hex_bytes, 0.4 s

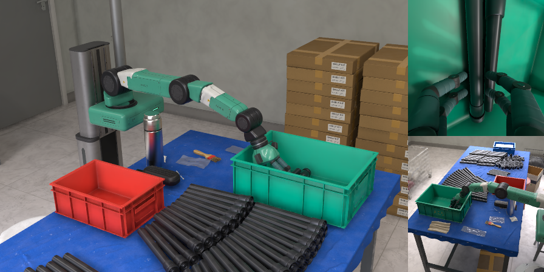R 238 863 1594, 39 87 -29, 73 -49 -48, 33, tips 19 -23 145, 18 26 146, -18 25 147, -18 -25 146. Camera 1642, -1 39 92, 100 3 0

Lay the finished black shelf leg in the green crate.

7F78CD624800800800B237FD7FB804800800800800800800800800800
